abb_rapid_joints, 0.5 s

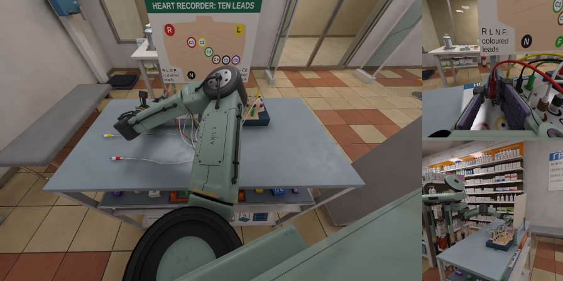R joints 37 110 -111 114 26 -101 -62, 856 -26 964, 80 -58 -13, -58 -81 2, 10. Torso joints 618. Base. Camera 227 -28 1344, 60 -23 -76, -36 -93 0
MoveAbsJ [36.9,110.1,-110.8,114.0,25.8,-101.2,-62.3], vmax, fine, tool0;
g_MoveTo 10.4;
Set_torso [618.5];
Set_base [0.0,0.0,0.0];

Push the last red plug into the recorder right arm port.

MoveAbsJ [37.5,110.0,-110.0,114.3,27.0,-100.1,-62.8], vmax, fine, tool0;
g_MoveTo 20.5;
Set_base [-0.1,-0.1,0.0];
